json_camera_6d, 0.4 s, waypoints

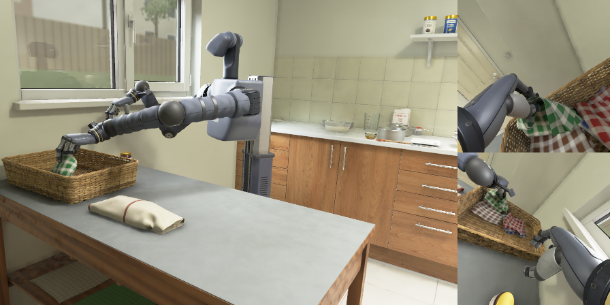R -540 -148 1672, -21 98 2, -67 -13 -73, 50, tips 15 14 124, 23 79 125, 7 79 125, -10 40 66, -22 39 59. L -625 26 1291, -47 87 -14, 50 39 77, 0, tips 14 -35 125, 25 -49 125, 6 -50 126, -10 -43 56, -22 -42 51. Base. Camera 463, 4 -98 -21
{"right": {"position": [-0.540, -0.148, 1.672], "rotation": [0.709, 0.170, -0.684, -0.672, -0.132, -0.729], "gripper": 0.050, "thumb": [0.015, 0.014, 0.124], "index": [0.023, 0.079, 0.125], "middle": [0.007, 0.079, 0.125], "ring": [-0.010, 0.040, 0.066], "little": [-0.022, 0.039, 0.059]}, "left": {"position": [-0.625, 0.026, 1.291], "rotation": [-0.726, -0.297, 0.620, 0.500, 0.392, 0.773], "gripper": 0.000, "thumb": [0.014, -0.035, 0.125], "index": [0.025, -0.049, 0.125], "middle": [0.006, -0.050, 0.126], "ring": [-0.010, -0.043, 0.056], "little": [-0.022, -0.042, 0.051]}, "base": [0.000, 0.000, 0.000]}

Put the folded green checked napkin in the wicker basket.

{"right": {"position": [-0.539, -0.148, 1.672], "rotation": [0.709, 0.170, -0.684, -0.672, -0.132, -0.729], "gripper": 0.050, "thumb": [0.015, 0.014, 0.124], "index": [0.023, 0.079, 0.125], "middle": [0.007, 0.080, 0.125], "ring": [-0.011, 0.040, 0.066], "little": [-0.021, 0.039, 0.059]}, "left": {"position": [-0.608, 0.041, 1.318], "rotation": [-0.725, -0.298, 0.621, 0.496, 0.400, 0.771], "gripper": 0.000, "thumb": [0.020, -0.078, 0.103], "index": [0.016, -0.029, 0.115], "middle": [0.004, -0.031, 0.114], "ring": [-0.010, -0.043, 0.056], "little": [-0.022, -0.042, 0.051]}, "base": [0.000, 0.000, 0.000]}
